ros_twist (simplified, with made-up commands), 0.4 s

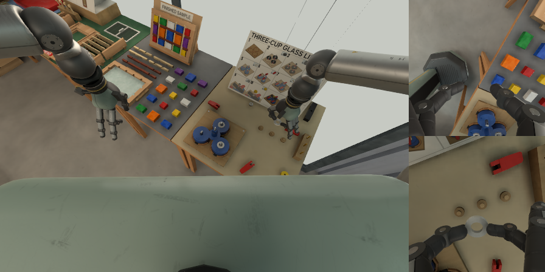R 473 -343 106, 1 -6 -100, -76 -65 3, 25, tips 0 -22 129, 23 86 142, 0 20 130, -23 82 143. L 447 310 223, 0 0 -100, 97 -22 0, 39, tips 0 29 145, 23 -102 129, 0 -27 146, -23 -102 129. Base. Camera 117 -1 723, 42 0 -91, -1 -100 0

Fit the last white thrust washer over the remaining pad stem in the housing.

right_twist: {linear: {x: -0.002, y: 0.242, z: 0.031}, angular: {x: 0.07, y: -0.04, z: -0.44}}
right_gripper: {position: 0.010}
right_thumb: {thumb_x: 0.000, thumb_y: 0.000, thumb_z: 0.000}
right_index: {index_x: 0.000, index_y: 0.000, index_z: 0.000}
right_middle: {middle_x: 0.000, middle_y: 0.000, middle_z: 0.000}
right_ring: {ring_x: 0.000, ring_y: 0.000, ring_z: 0.000}
left_twist: {linear: {x: 0.000, y: 0.001, z: 0.000}, angular: {x: 0.00, y: 0.00, z: 0.00}}
left_gripper: {position: 0.039}
left_thumb: {thumb_x: 0.000, thumb_y: 0.000, thumb_z: 0.000}
left_index: {index_x: 0.000, index_y: 0.000, index_z: 0.000}
left_middle: {middle_x: 0.000, middle_y: 0.000, middle_z: 0.000}
left_ring: {ring_x: 0.000, ring_y: 0.000, ring_z: 0.000}
cmd_vel: {linear: {x: 0.000, y: 0.000}, angular: {z: 0.000}}
